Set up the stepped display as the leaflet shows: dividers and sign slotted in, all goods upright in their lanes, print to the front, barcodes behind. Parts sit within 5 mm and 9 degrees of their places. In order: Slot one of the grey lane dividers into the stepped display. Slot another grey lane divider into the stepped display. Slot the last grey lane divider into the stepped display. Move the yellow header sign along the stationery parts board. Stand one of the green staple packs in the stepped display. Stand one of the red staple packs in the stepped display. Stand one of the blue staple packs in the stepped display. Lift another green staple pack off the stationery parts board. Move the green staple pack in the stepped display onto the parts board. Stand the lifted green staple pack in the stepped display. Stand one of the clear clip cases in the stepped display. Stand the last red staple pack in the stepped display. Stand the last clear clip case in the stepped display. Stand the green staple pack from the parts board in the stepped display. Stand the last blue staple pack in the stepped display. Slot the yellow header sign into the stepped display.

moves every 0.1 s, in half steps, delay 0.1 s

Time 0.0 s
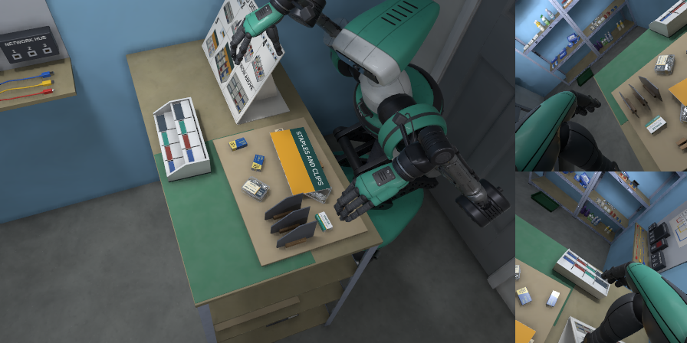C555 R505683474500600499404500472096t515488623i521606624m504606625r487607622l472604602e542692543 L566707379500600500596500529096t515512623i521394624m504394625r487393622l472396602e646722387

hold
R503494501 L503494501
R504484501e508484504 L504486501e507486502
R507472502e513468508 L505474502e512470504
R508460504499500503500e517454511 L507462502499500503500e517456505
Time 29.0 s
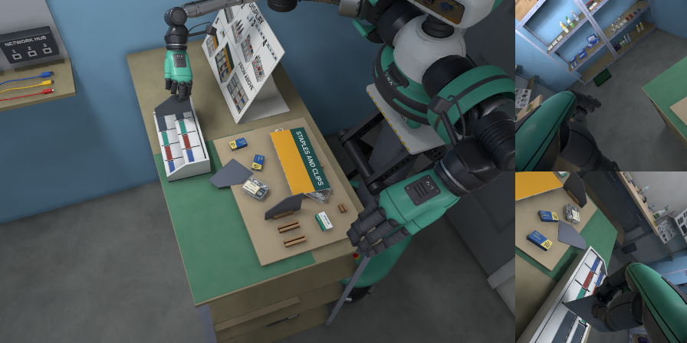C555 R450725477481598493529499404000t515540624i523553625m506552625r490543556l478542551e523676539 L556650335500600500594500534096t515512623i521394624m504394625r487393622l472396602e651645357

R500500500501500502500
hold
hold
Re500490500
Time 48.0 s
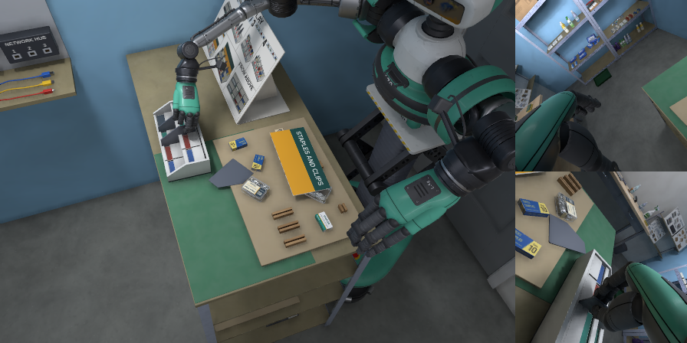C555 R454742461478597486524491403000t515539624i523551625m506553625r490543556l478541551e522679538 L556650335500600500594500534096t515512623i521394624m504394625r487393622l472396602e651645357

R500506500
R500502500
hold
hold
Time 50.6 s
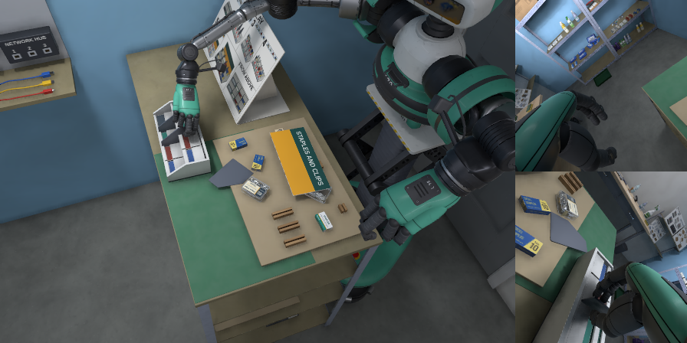C555 R454743461478596486524491403017t515531624i523563625m507563625r490540563l478540556e522680537 L556650335500600500594500534042t515482625i524425626m506425625r490460566l479461560e651645357

R500492500r500500502 L502534506r500500501
R500482500 L502572512t500501500r500500501
R502472499l500500501 L499602515m500499500
R502468499 L495614517500502500500
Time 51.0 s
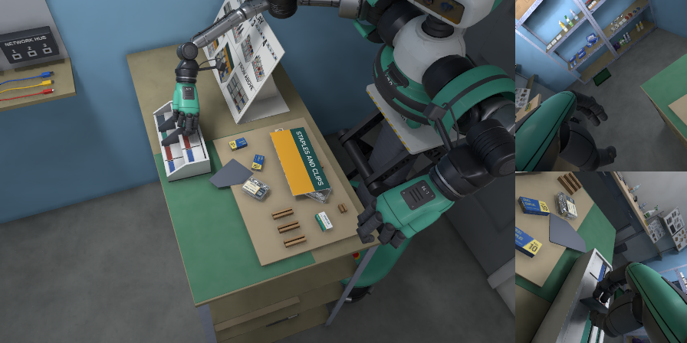C555 R454742462478596486524491403017t515531624i523563625m507563625r490540566l479539558e522680537 L557658336500600499594501534040t515481624i524426626m506426625r490460566l479461560e653651355

R501466502502502499500 L488616521e467658472
R500468506501504497500 L486612522e457660487
R500470513501508496500 L492614520499502498500e471642508
R503468520501512496500 L494614519
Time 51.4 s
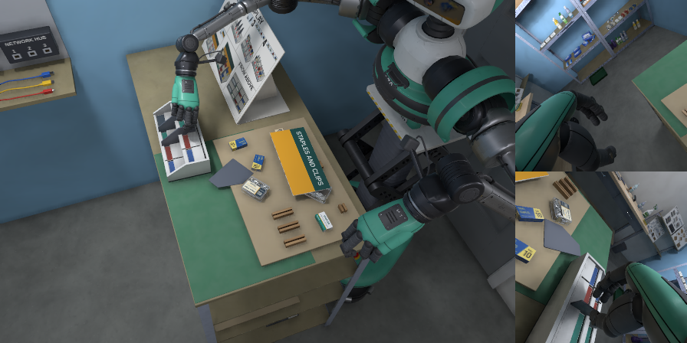C555 R454735462478597487522492403017t515531624i523563625m507563625r490540566l479538559e523676539 L555682339499600500594501534040t515481624i524426626m506425625r490460567l479461560e647683349

R507472525502514495500 L487606530
R506474530504518494500 L473590544500498500500
R505480532504520492500 L454570561
R503486537503522490500 L438554577500498500500
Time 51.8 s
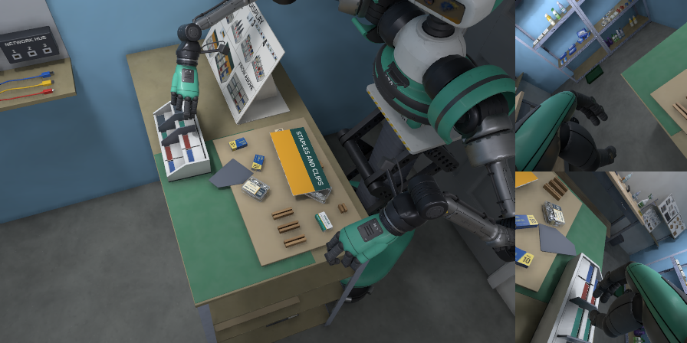C555 R455729467481598491512493401017t515531624i523563625m507563625r490540566l479538559e524672545 L552704345499600499594501534040t515481624i524426626m506425625r490460567l479461560e646701353

R503488537503524490500 L430544584500498500500
R505488538504524492500e513476531 L429542587500496500500
R506486536502524493500e513476530 L429540589501496502500
R505486538502524493500e515480531 L430538590
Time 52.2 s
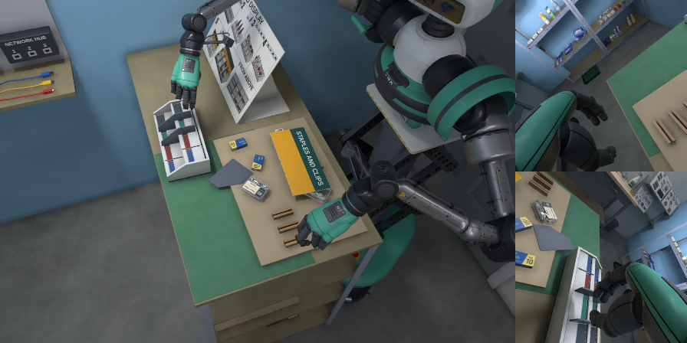C555 R456726475485599496494495400017t515531624i523563625m507563625r490540566l479538559e527668552 L538715362500600499593500536040t515481624i524426626m506425625r490460567l479461560e636700351

R505486538502524493500 L433538592501498502500
R505486538501524491500 L433540592499496503500
R505486538499524492500 L435540593
R505486538500524494500 L437540592
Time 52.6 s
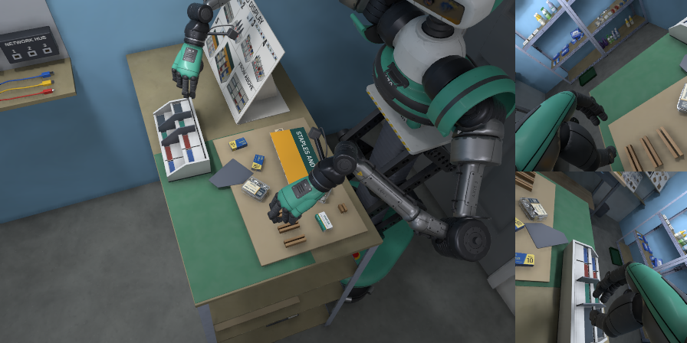C555 R457724483490600499476497403017t515531624i523563625m507563625r490540566l479538559e531664558 L523724381500600500592500539040t515481624i524426626m506425625r490460567l479461560e616712358

R506486536500524494500 L439540592501496502500
R506486536500524494500 L441540591
R505486538500524494500 L443540592499496503500
R505488538500524494500 L443540592e437512561
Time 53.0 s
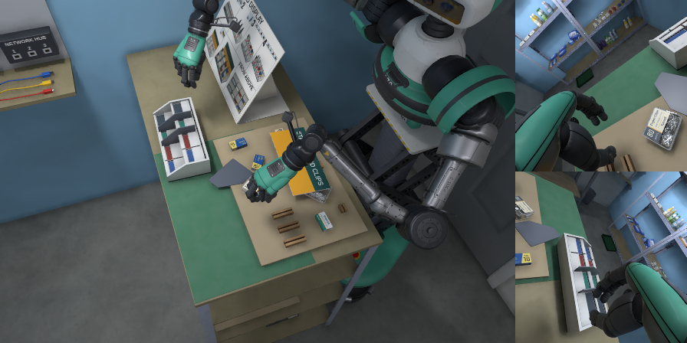C555 R458721491495600500459498409017t515531624i523563625m507563625r490540566l479538559e535662565 L509733400499600500591501541040t515481624i524426626m506425625r490460567l479461560e600719370

R506488536501522496500 L443540592e440508564
R505488532499518496500 L445540591501496502500e444506569
R505490526499516496500 L447540589
R503494520499514496500 L447538584501496502500
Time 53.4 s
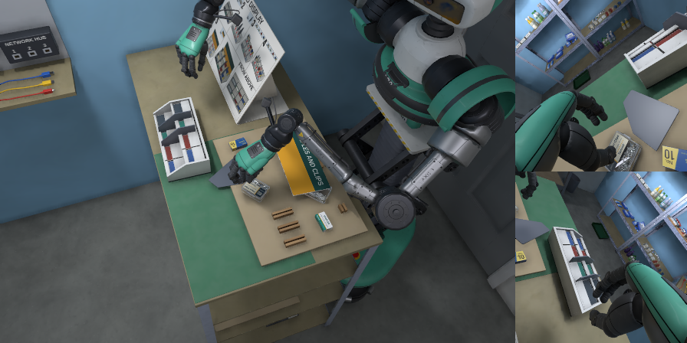C555 R459718499498600500444499417017t515531624i523563625m507563625r490540566l479538559e539661570 L497742420499600499590501543040t515481624i524426626m506425625r490460567l479461560e586721384

R501494515499510498500 L457530564
R501496510499506498500 L470520542
L483512519
hold
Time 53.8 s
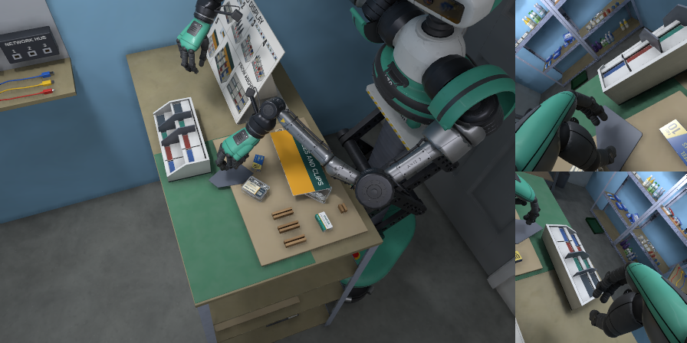C555 R460717503500600499438500422017t515531624i523563625m507563625r490540566l479538559e541661572 L488748435499600499590501544040t515481624i524426626m506425625r490460567l479461560e578720397

hold
hold
L499512498
L498524494
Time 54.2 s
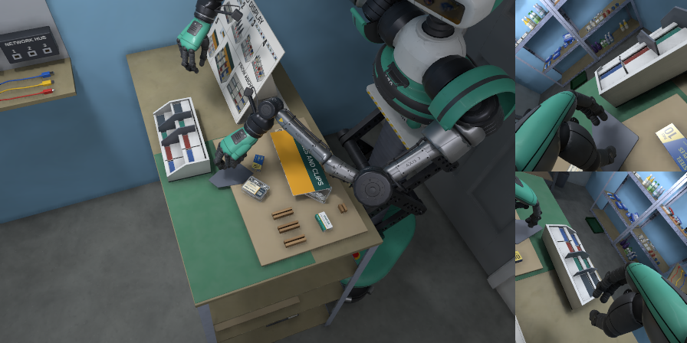C555 R460717503500600500438500422017t515531624i523563625m507563625r490540566l479538559e541661573 L487749435499600500590501544040t515481624i524426626m506425625r490460567l479461560e578720398

L499530492
L499530492
L500524494
L501516496
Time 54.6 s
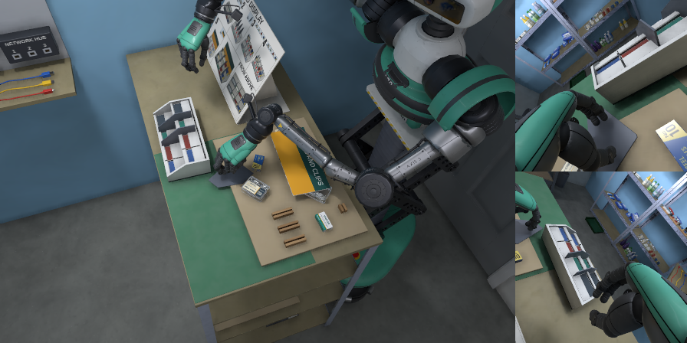C555 R460717503500600500438500422017t515531624i523563625m507563625r490540566l479538559e541661573 L487755434499600500590501544040t515481624i524426626m506425625r490460567l479461560e580722398

hold
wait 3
L500502500
hold
L500502500t499500501
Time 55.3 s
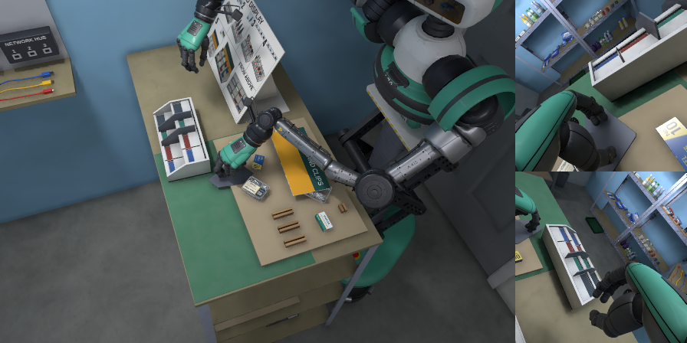C555 R460717503500600500438500422017t515531624i523563625m507563625r490540566l479538559e541661573 L487757434499600500590501544040t515481624i524426626m506425625r490460567l479461560e580723398

hold
hold
L499502498
L493502492
L486502484498502501500
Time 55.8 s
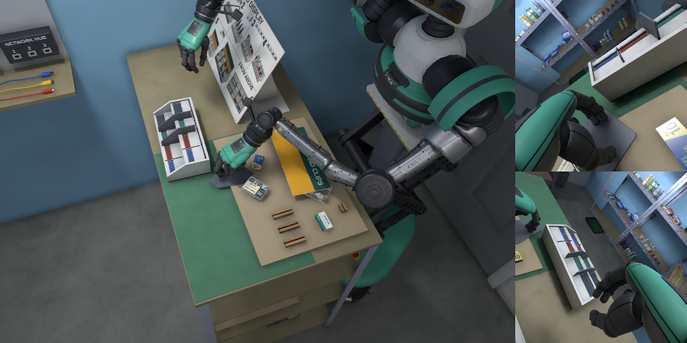C555 R460717503500600500438500422017t515531624i523563625m507563625r490540566l479538559e541661573 L487757434499600500590501544040t515481625i524426626m506425625r490460567l479461560e580723398

L482502479t500499499
R500500500 L482502479
L481502481
L481500481501502502500
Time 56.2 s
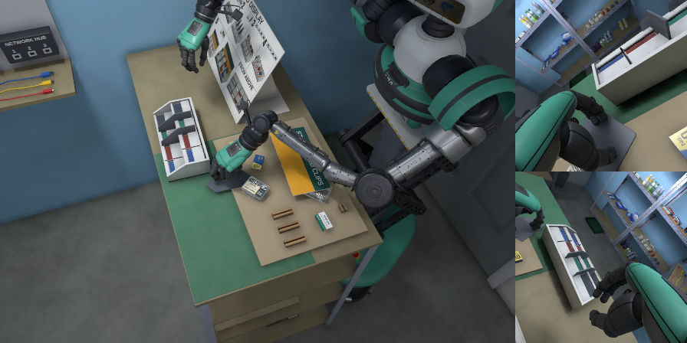C555 R460717503500600500438500422017t515531624i523563625m507563625r490540566l479538559e541661573 L484757430499600499590501544040t515481624i524426626m506425625r490460567l479461560e579721397

L483500481t500498500
L482500479
L483500481498502501500
L483502481
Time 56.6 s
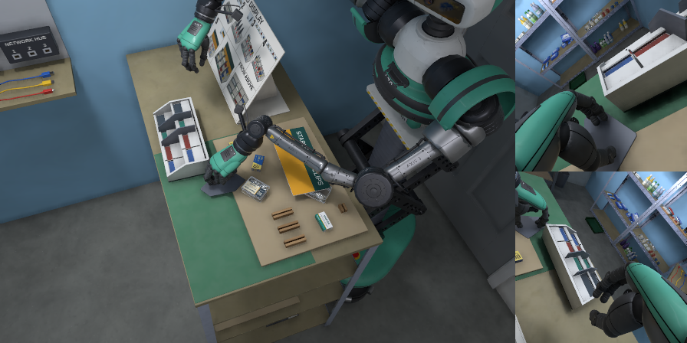C555 R460717503500600500438500422017t515531624i523563625m507563625r490540566l479538559e541661573 L480757426499600500590501543040t515481624i524426626m506425625r490460567l479461560e578720397

L483502481
L483500481500502500500
L483500481
L483500481t499500500
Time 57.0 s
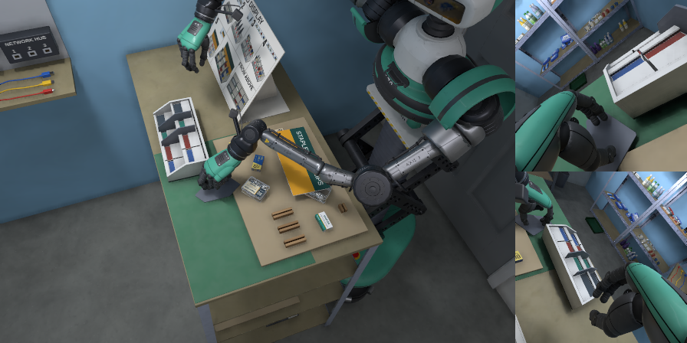C555 R460717503500600500438500422017t515531624i523563625m507563625r490540566l479538559e541661573 L476757422499600499591501541039t515480624i524426626m506425625r490460567l479461560e577718397

L483502481
L483500483501502502500
L481498483
L483498483t500501500
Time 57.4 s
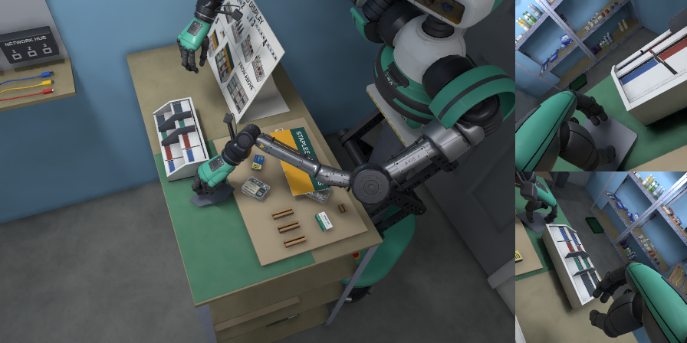C555 R460717503500600500438500422017t515531624i523563625m507563625r490540566l479538559e541661573 L472758418499600500591501540039t515480624i524426626m506425625r490460567l479461560e575716397

L490500489498502501500
hold
L500500500500500500500
hold
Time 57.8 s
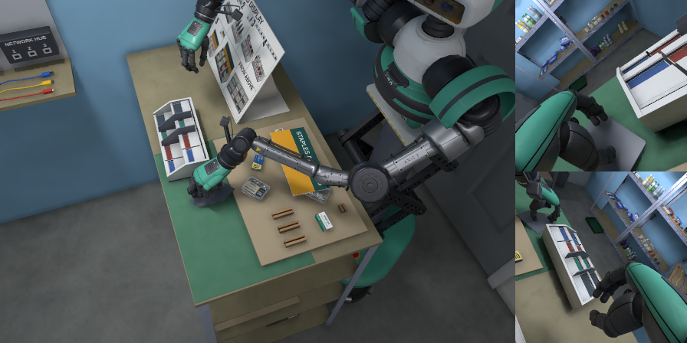C555 R460717503500600500438500422017t515531624i523563625m507563625r490540566l479538559e541661573 L470758416499600499592501540040t514481624i524426626m506425625r490460567l479461560e574715397

hold
L500500500501500497500
L499500498502500495500
L499500498502500495500
L499502498
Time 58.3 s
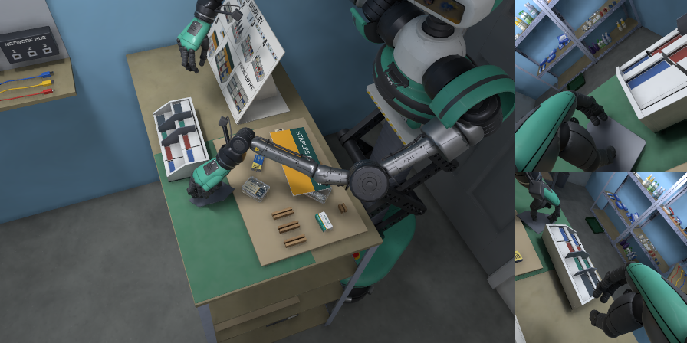C555 R460717503500600500438500422017t515531624i523563625m507563625r490540566l479538559e541661573 L470758416501600501592499540040t514481624i524426626m506425625r490460567l479461560e574714398

L494502496
L488502489t501500500
L486502484
L487502481
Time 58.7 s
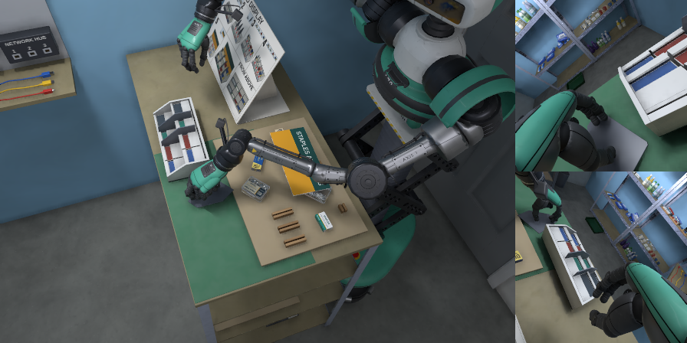C555 R460717503500600500438500422017t515531624i523563625m507563625r490540566l479538559e541661573 L468758414502600501592498539040t515481624i524426626m506425625r490460567l479461560e572713399

L492500477
L497500473
L504502469
L509504465500502500500
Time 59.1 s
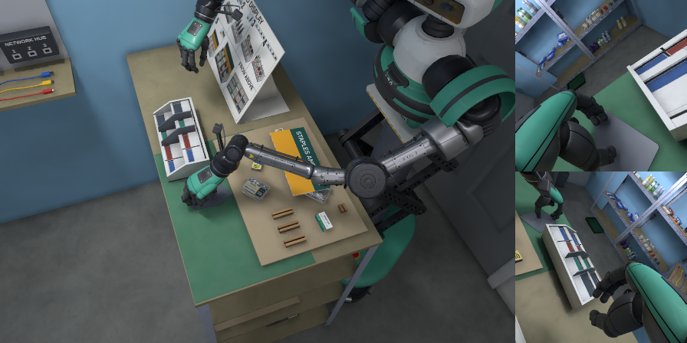C555 R460717503500600500438500422017t515531624i523563625m507563625r490540566l479538559e541661573 L467759409502600501592498539040t515481624i524426626m506425625r490460567l479461560e572712398

L511504464
L513502464500502500500
L513502466500504500500
L513502466
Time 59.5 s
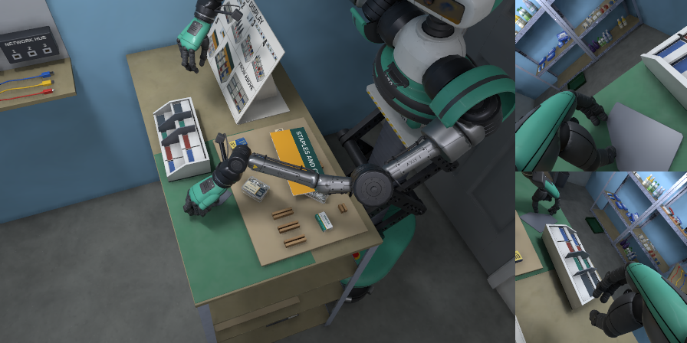C555 R460717503500600500438500422017t515531624i523563625m507563625r490540566l479538559e541661573 L469760402502600501593498538040t515481624i524426626m506425625r490460567l479461560e574713394

L513504466500502500500
L513502466500502500500
L513502464500504500500
L513502466
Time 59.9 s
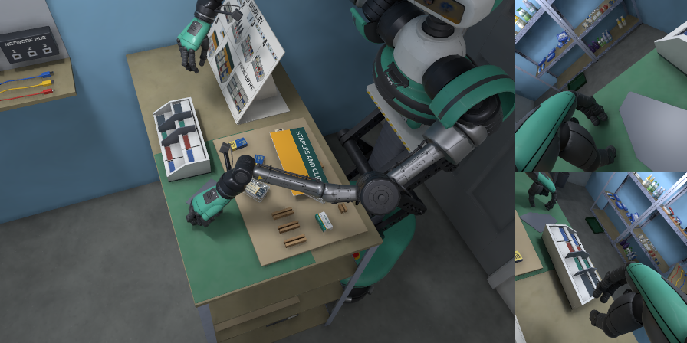C555 R460717503500600500438500422017t515531624i523563625m507563625r490540566l479538559e541661573 L472760394501600501593498536040t515481624i524426626m506425625r490460567l479461560e578714389

L513504466500502500500
L513504464500502500500
L513506464
L515504463499502498500
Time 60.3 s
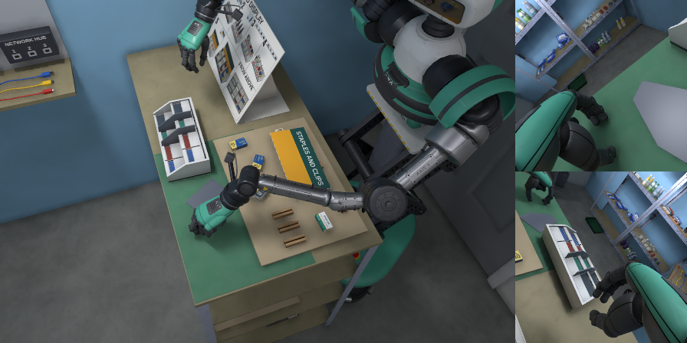C555 R460717503500600500438500422017t515531624i523563625m507563625r490540566l479538559e541661573 L474760387501600501594499534040t515481624i524426626m506425625r490460567l479461560e581715385

L515504463499504498500i499499500
L514504461
L515504463499502498500
L515504463499502498500
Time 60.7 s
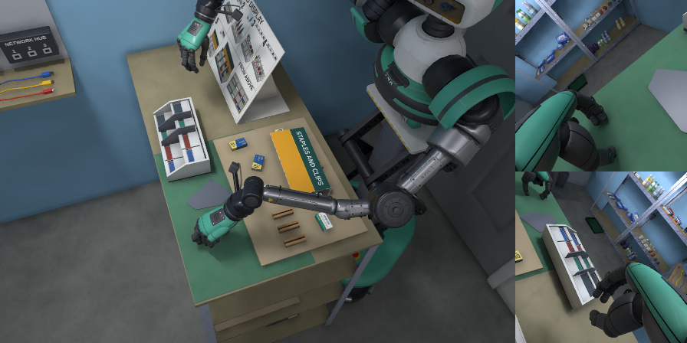C555 R460717503500600500438500422017t515531624i523563625m507563625r490540566l479538559e541661573 L477760379501600501595499532040t515481624i523426625m506425625r490460567l479461560e584715381

L513504464
L513504464501502497500
L509504478
hold
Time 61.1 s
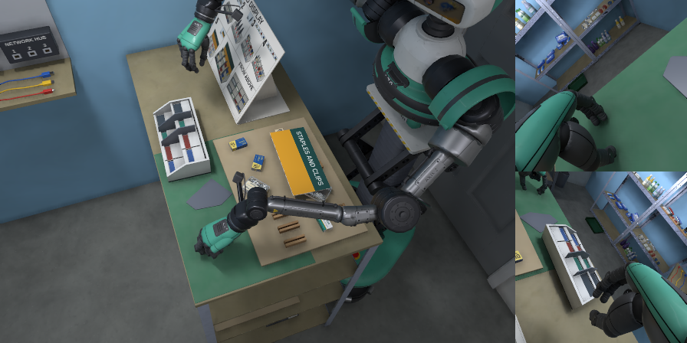C555 R460717503500600500438500422017t515531624i523563625m507563625r490540566l479538559e541661573 L480760372501600501595498530040t515481624i523425625m506425625r490460567l479461560e587715378

hold
L498488518500498500500
L493472541500494500500
L486472573498490501500i501500500
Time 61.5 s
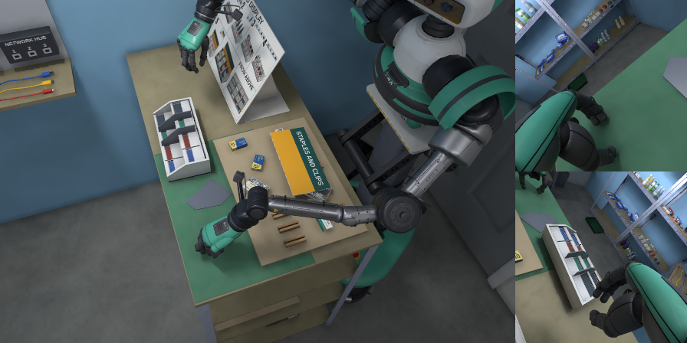C555 R460717503500600500438500422017t515531624i523563625m507563625r490540566l479538559e541661573 L480759374501600501595499531040t515481624i523425625m506425625r490460567l479461560e587715378

L480484600497486499500
L477494616500482500500
L476496619500482500500
L477498616498482501500
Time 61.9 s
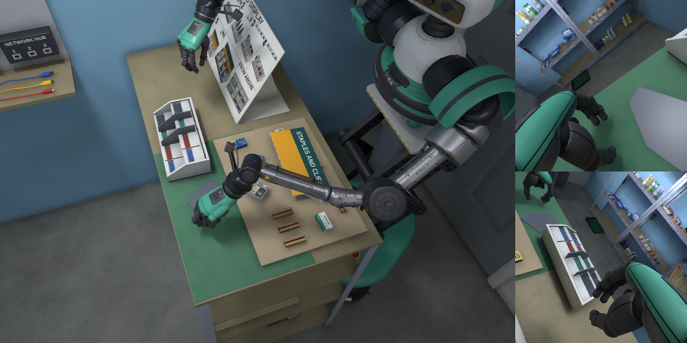C555 R460717503500600500438500422017t515531624i523563625m507563625r490540566l479538559e541661573 L475756395501600501591499542040t515481624i524425626m506425625r490460567l479461560e581716386

L479500609498484501500e459490565
L484508580499488503500
L491516546499492503500
L495518523
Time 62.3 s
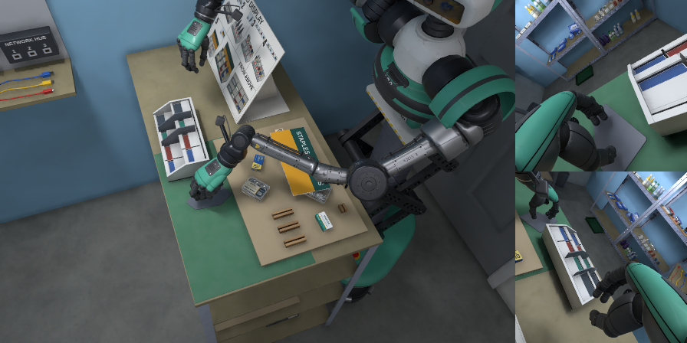C555 R460717503500600500438500422017t515531624i523563625m507563625r490540566l479538559e541661573 L471757415501600500586500551040t515481624i524425626m506425625r490460567l479461560e573715399

L498516511
L500510506
L501504502
hold
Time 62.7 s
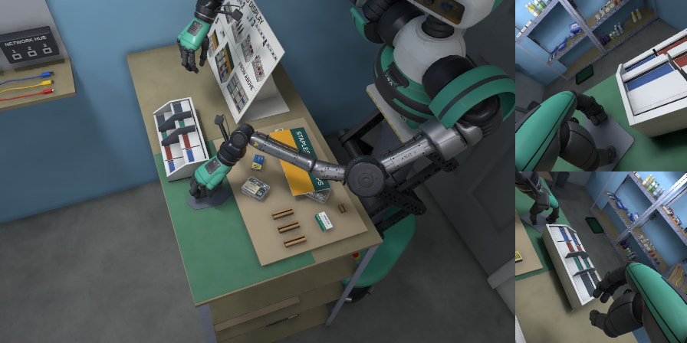C555 R460717503500600500438500422017t515531624i523563625m507563625r490540566l479538559e541661573 L471760418500600500586500552040t515481624i524425626m506425625r490460567l479461560e573715402

hold
L500500500
L500498500502498499500
hold
L500500500
L502502495
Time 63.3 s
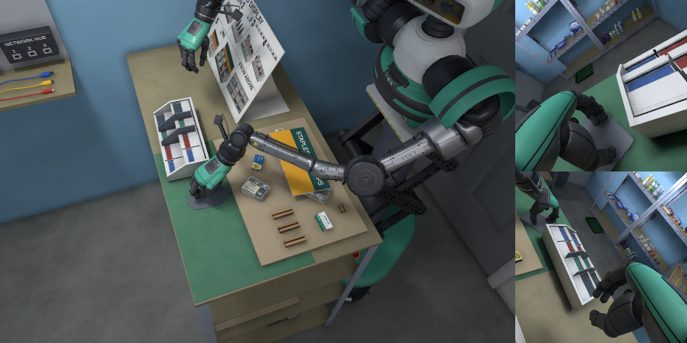C555 R460717503500600500438500422017t515531624i523563625m507563625r490540566l479538559e541661573 L471760418501600500585499552040t515481624i524425626m506425625r490460567l479461560e572715402

L505502483500502500500
L508504474500504500500
L509504471500504500500t499500500
L509506471500504500500
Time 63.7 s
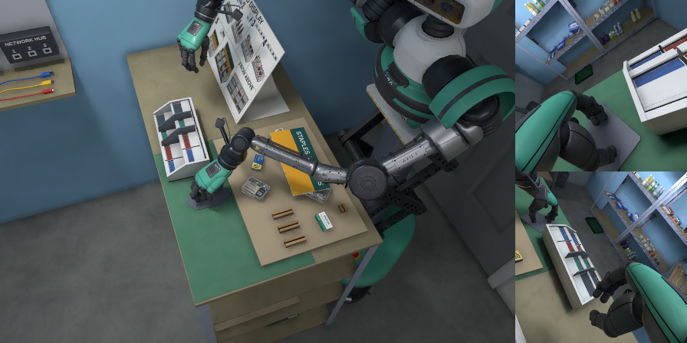C555 R460717503500600500438500422017t515531624i523563625m507563625r490540566l479538559e541661573 L472760414501600501586499551040t516481624i524425626m506425625r490460567l479461560e574716400

L509504471500504500500
L509504471500504500500t498500501i499501500
L509504471499504498500t497500501
L509504471499504498500
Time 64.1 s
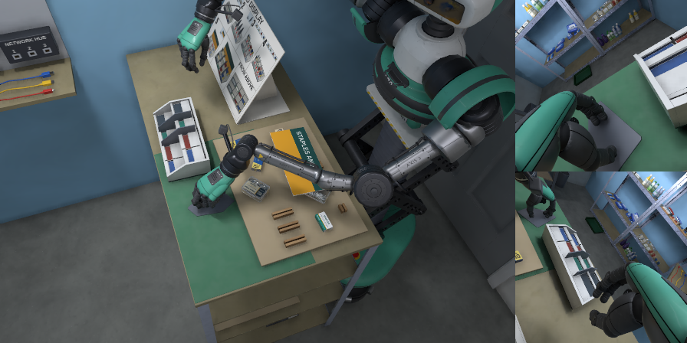C555 R460717503500600500438500422017t515531624i523563625m507563625r490540566l479538559e541661573 L473760408500600501587499548040t516481625i524426625m506425625r490460567l479461560e576717396

L509504471500504500500
L507504476t498500499
L504504486498502501500
hold
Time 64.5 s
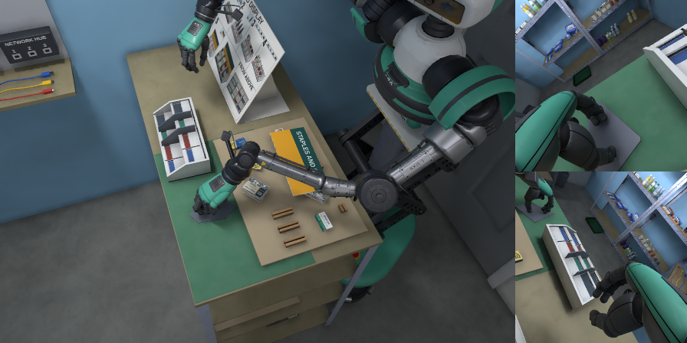C555 R460717503500600500438500422017t515531624i523563625m507563625r490540566l479538559e541661573 L475760403501600501588499547040t515481625i523426625m506425625r490460567l479461560e578718392

Li501499500
hold
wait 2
L502506493
L507506483t499501500
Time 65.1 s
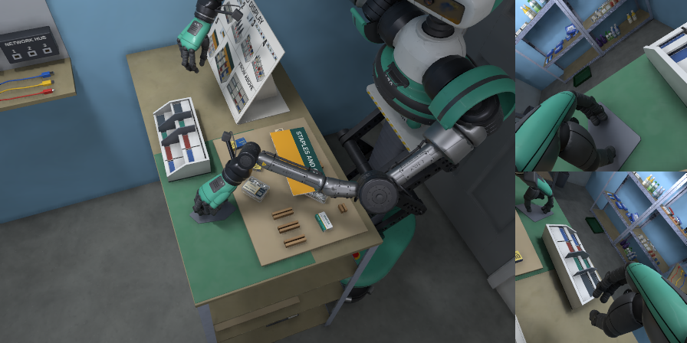C555 R460717503500600500438500422017t515531624i523563625m507563625r490540566l479538559e541661573 L475760403501600500589499546040t514481624i524426625m506425625r490460567l479461560e579718392

L511506471500502500500
L514506461500504500500
L514506457500504500500i499500500
L516506454499504498500t499500501
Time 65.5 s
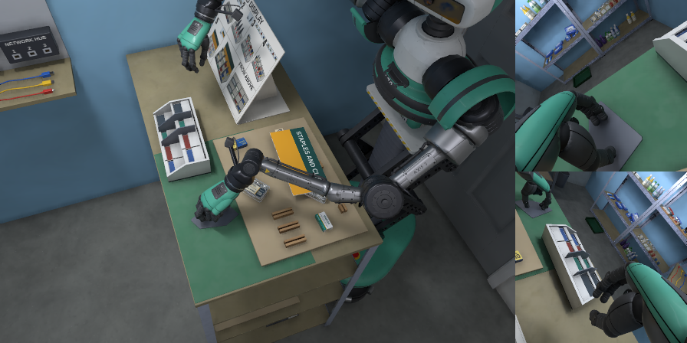C555 R460717503500600500438500422017t515531624i523563625m507563625r490540566l479538559e541661573 L477760397500600501590499545040t515481624i524426625m506425625r490460567l479461560e581718389

L516506454499504498500
L516506454500504500500
L517506454500504500500
L517506454
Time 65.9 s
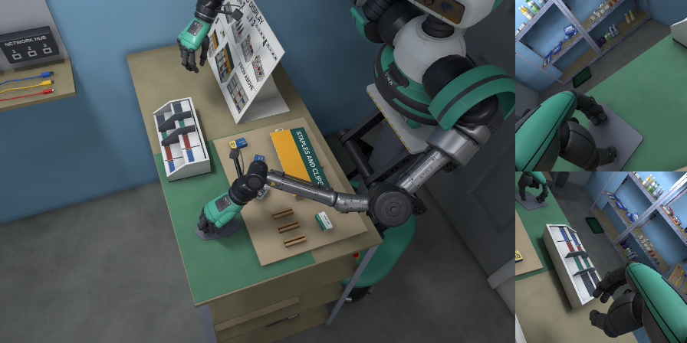C555 R460717503500600499438500422017t515531624i523563625m507563625r490540566l479538559e541661573 L481759387501600501591499542040t515481625i523426625m506425625r490460567l479461560e586719382

L516506454498504501500
L516506454498504501500
L514506457500504500500
L511506464t498501499
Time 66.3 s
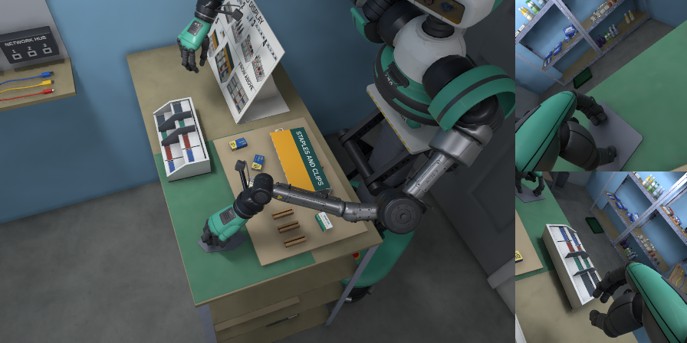C555 R460717503500600500438500422017t515531624i523563625m507563625r490540566l479538559e541661573 L483759379501600500592499540040t516481625i523426625m506425625r490460567l479461560e589719379

L508506476500502500500
hold
L502504495
Lt499500500
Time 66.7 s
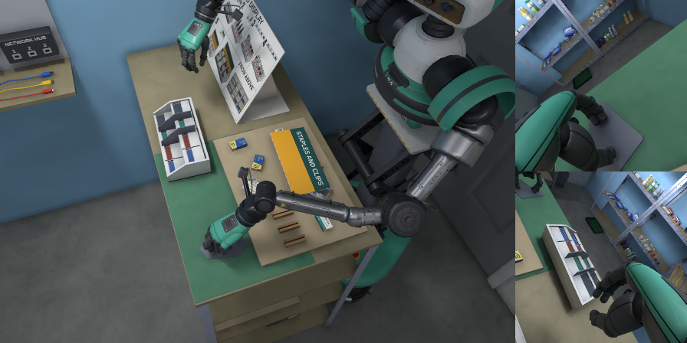C555 R460717503500600500438500422017t515531624i523563625m507563625r490540566l479538559e541661573 L484759375500600501592499538040t514481624i523426625m506425625r490460567l479461560e591718376

Li501500500
hold
Lt500499500
L502506499
L504506492
L508506480t500499501
L512506468i499500500
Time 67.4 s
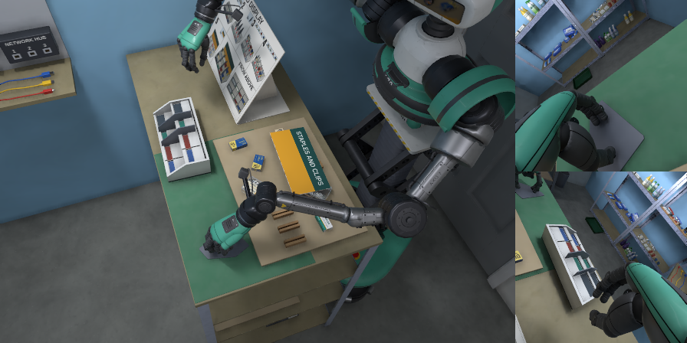C555 R460717503500600500438500422017t515531624i523563625m507563625r490540566l479538559e541661573 L485759374500600501592499538040t515481624i524426625m506425625r490460567l479461560e592718376

L516506460t500500501
L518506455
L517506454499502498500t498501500
L517506454
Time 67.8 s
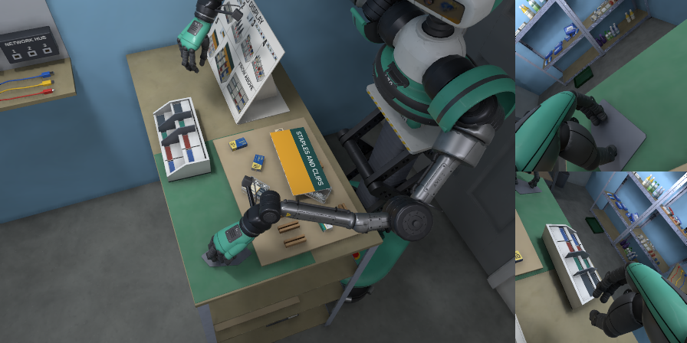C555 R460717503500600500438500422017t515531624i523563625m507563625r490540566l479538559e541661573 L488759366501600501592499538039t517480625i523425625m506425625r490460567l479461560e595718372

L517506454
L518504455t497501499
L518504455
L516504456
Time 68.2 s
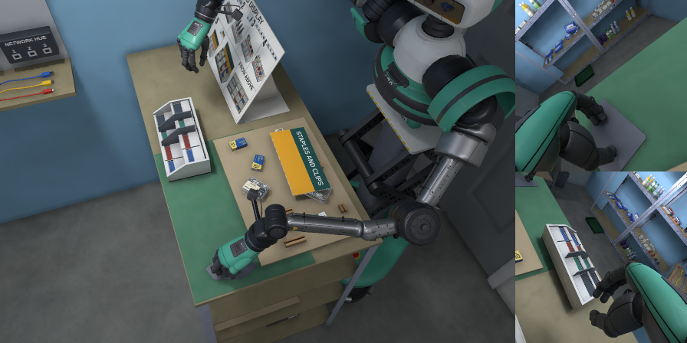C555 R460717503500600500438500422017t515531624i523563625m507563625r490540566l479538559e541661573 L491759358501600501593499538039t515480625i523426625m506425625r490460567l479461560e598717370

L516506456t501500500
L515506463500502500500
L513506470
L508506480
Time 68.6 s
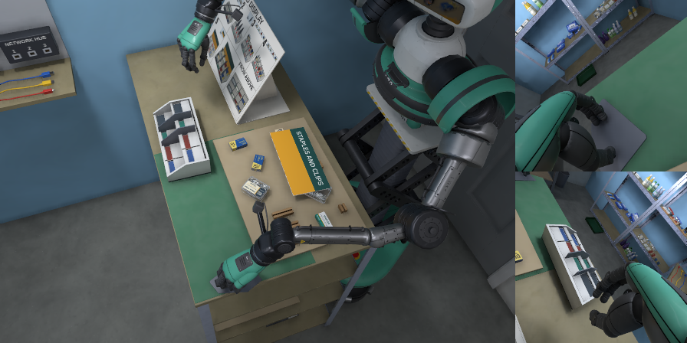C555 R460717503500600500438500422017t515531624i523563625m507563625r490540566l479538559e541661573 L494759350500600501593499537040t515481624i524426625m506425625r490460567l479461560e600716367

hold
Lm501500500
hold
Li501500501
L502504495t499500501
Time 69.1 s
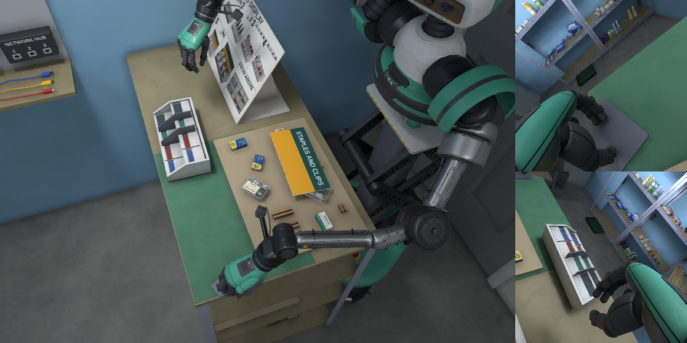C555 R460717503500600500438500422017t515531624i523563625m507563625r490540566l479538559e541661573 L495759347500600501593499536040t515481624i524426625m507426625r490460567l479461560e601716367

L506504492
L507506489m499500500
L507506489
L506506492t500500499i499500499
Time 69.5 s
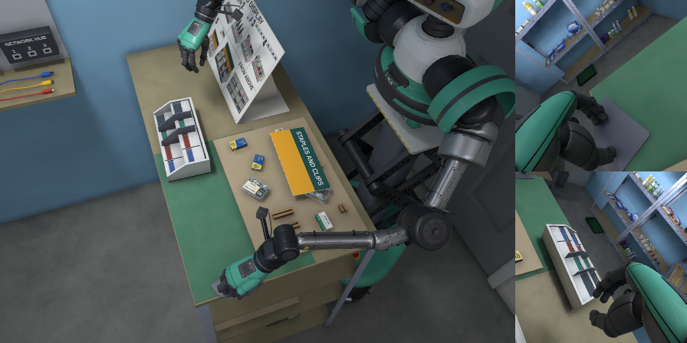C555 R460717503500600500438500422017t515531624i523563625m507563625r490540566l479538559e541661573 L496759346500600501593499536040t515481625i525426626m507426625r490460567l479461560e602715366

hold
hold
Li499500500
L500502500t500499500i499501500m500502500
L500490500t500496500i500504500m500504500
